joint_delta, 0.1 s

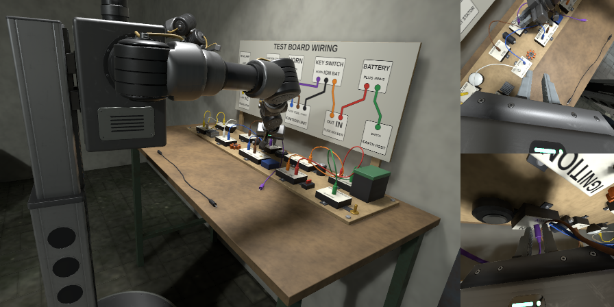R joints 89 -9 -120 59 -21 -5 -66, 676 174 56, 45 57 -69, -78 62 0, 20. L joints 113 71 -87 119 -75 24 87, 466 347 273, 25 -46 -85, -87 -50 1, 21. Torso joints 738. Base. Camera -32 -836 415, 43 84 -33, 90 -43 6

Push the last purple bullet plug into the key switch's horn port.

R545555527621471449540500 L495494502510507495511500 B500500500
